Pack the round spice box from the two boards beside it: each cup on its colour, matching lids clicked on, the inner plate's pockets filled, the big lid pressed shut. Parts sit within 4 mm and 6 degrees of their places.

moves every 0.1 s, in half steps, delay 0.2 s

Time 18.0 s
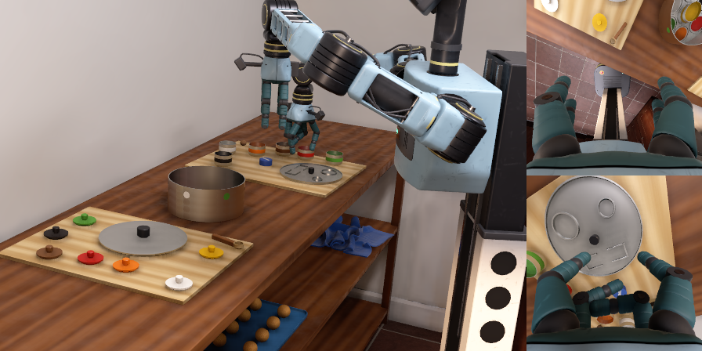C518 R535667842499600499429499430061t519461631i519539632m481480584r481505618e605596816 L508609693500600500499500600112t519566631i519434631m481434631r481566631e533566621

R592520618502414500500e500510502
R585520609504420499500
R567518587504436499500
R550512563504452499500
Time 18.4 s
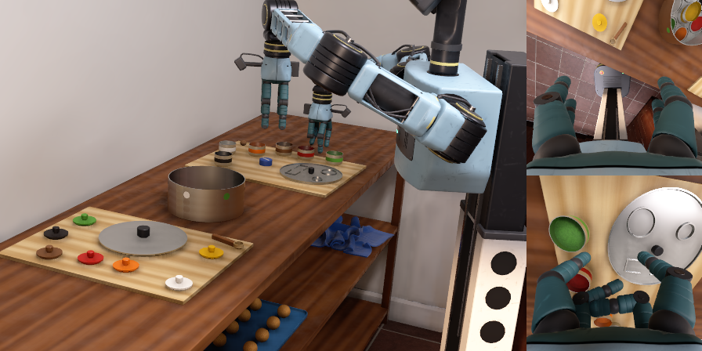C518 R551671863499600499474498403061t519461631i519539632m481480584r481505618e608596815 L508609693500600500499500600112t519566631i519434631m481434631r481566631e533566621

R529506534504472499500
hold
R505498503
hold
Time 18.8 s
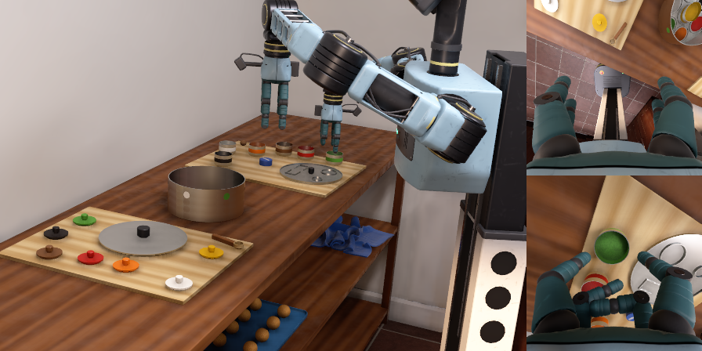C518 R559674874499600499501499400061t519461631i519539632m481480584r481505618e605598816 L508609693500600500499500600112t519566631i519434631m481434631r481566631e534567621

hold
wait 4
R499498496
hold
hold
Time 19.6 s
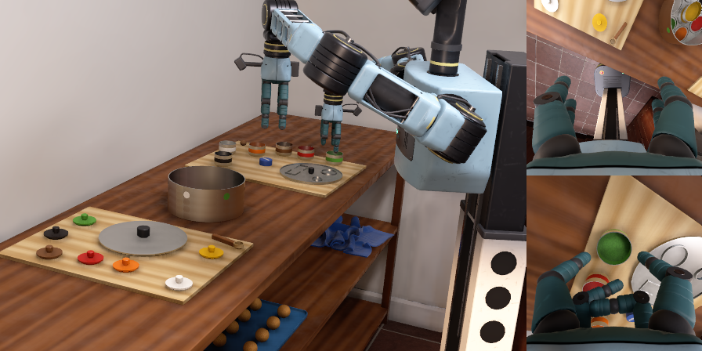C518 R559674874500600500501500400061t519461631i519539632m481480584r481505618e605598816 L508609693500600500499500600112t519566631i519434631m481434631r481566631e533567621

R502498498
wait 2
R504512499
R506524501500500498500
R506534501
R504532499
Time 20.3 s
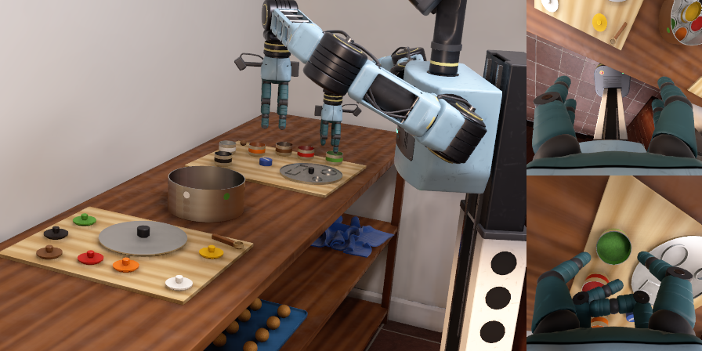C518 R559674874500600500501500400061t519461631i519539632m481480584r481505618e605598816 L508609693500600500499500600112t519566631i519434631m481434631r481566631e533567621

R504520497500500500500
R504508497
hold
hold
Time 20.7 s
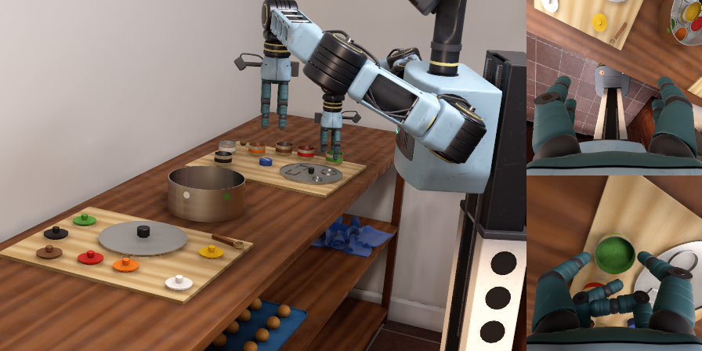C518 R559680874500600500501500400061t519461631i519539632m481480584r481505618e602599816 L508609693500600500499500600112t519566631i519434631m481434631r481566631e533567621

R502498498
hold
Rt500507500i500493499
hold
Rt500506500i500494500
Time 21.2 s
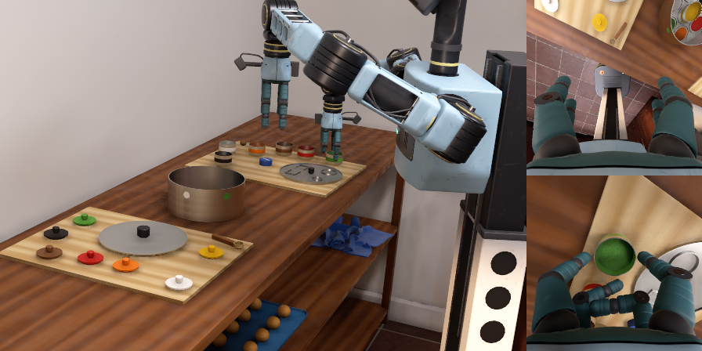C518 R559680874500600500501500400061t519461631i519539632m481480584r481505618e602599816 L508609693500600500499500600112t519566631i519434631m481434631r481566631e533567621

Ri500496500
Rt500504500i500495500
Rt500505500i500493500
Rt500506500i500491500
Rt500507499i500490499
Rt500507499i500488498
Rt500508498
hold
